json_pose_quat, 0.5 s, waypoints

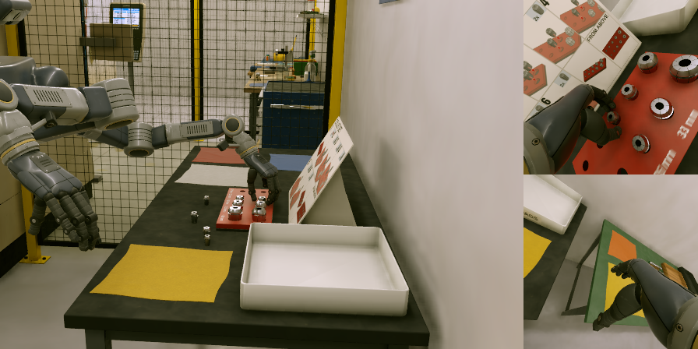R 360 -393 213, 0 0 -100, 96 -28 0, 96, tips 15 -12 123, 21 106 124, 4 106 125, -13 107 122, -28 104 102. L 645 363 37, 0 0 -100, -89 45 0, 37, tips 15 -21 124, 24 -73 126, 7 -73 126, -10 -40 66, -21 -39 60. Base. Camera 721 -1202 554, -5 96 -27, 100 6 2
{"right": {"position": [0.360, -0.393, 0.213], "rotation": [0.002, 0.801, 0.599, 0.000], "gripper": 0.096, "thumb": [0.015, -0.012, 0.123], "index": [0.021, 0.106, 0.124], "middle": [0.004, 0.106, 0.125], "ring": [-0.013, 0.107, 0.122], "little": [-0.028, 0.104, 0.102]}, "left": {"position": [0.645, 0.363, 0.037], "rotation": [0.001, -0.526, 0.850, -0.001], "gripper": 0.037, "thumb": [0.015, -0.021, 0.124], "index": [0.024, -0.073, 0.126], "middle": [0.007, -0.073, 0.126], "ring": [-0.010, -0.040, 0.066], "little": [-0.021, -0.039, 0.060]}, "base": [0.000, 0.000, 0.000]}

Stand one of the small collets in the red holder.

{"left": {"position": [0.635, 0.355, 0.075], "thumb": [0.015, -0.020, 0.124]}}
